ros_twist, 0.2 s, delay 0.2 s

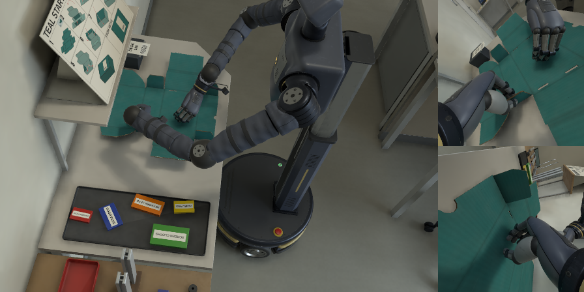R 444 -27 20, 53 1 -85, -1 100 1, 19, tips 15 29 124, 21 62 125, 4 64 126, -12 65 121, -28 67 109. L 579 72 63, 0 0 -100, -1 100 0, 0, tips 15 -38 124, 21 -51 125, 5 -52 124, -12 -51 121, -28 -49 110. Base. Camera 329 1092 1531, -3 -55 -83, -99 -10 10

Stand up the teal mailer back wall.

right_twist: {linear: {x: 0.000, y: 0.000, z: 0.000}, angular: {x: 0.00, y: 0.00, z: 0.00}}
right_gripper: {position: 0.021}
right_thumb: {thumb_x: 0.000, thumb_y: 0.000, thumb_z: 0.000}
right_index: {index_x: 0.000, index_y: 0.000, index_z: 0.000}
right_middle: {middle_x: 0.000, middle_y: 0.000, middle_z: 0.000}
right_ring: {ring_x: 0.000, ring_y: 0.000, ring_z: 0.000}
right_little: {little_x: 0.000, little_y: 0.000, little_z: 0.000}
left_twist: {linear: {x: -0.010, y: 0.002, z: 0.006}, angular: {x: 0.04, y: -0.16, z: -0.01}}
left_gripper: {position: 0.000}
left_thumb: {thumb_x: 0.003, thumb_y: -0.022, thumb_z: -0.012}
left_index: {index_x: -0.003, index_y: 0.007, index_z: -0.006}
left_middle: {middle_x: -0.001, middle_y: 0.009, middle_z: -0.006}
left_ring: {ring_x: 0.001, ring_y: -0.006, ring_z: 0.001}
left_little: {little_x: 0.000, little_y: 0.000, little_z: 0.000}
cmd_vel: {linear: {x: 0.000, y: 0.000}, angular: {z: 0.00}}
